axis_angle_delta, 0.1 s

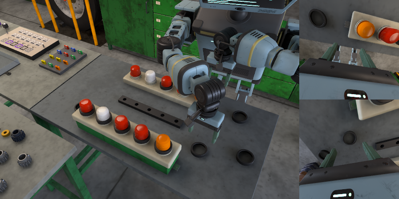R 602 35 111, 0 0 -100, -13 -99 0, 81. L 302 -1 123, 1 0 -100, -9 -100 0, 70. Base. Camera 1153 147 816, -62 -36 -70, -47 88 -4

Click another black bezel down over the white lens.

right position: 0.0 0.0 -1.3
left position: 0.0 0.0 0.0
base: 0.0 0.0 0.0
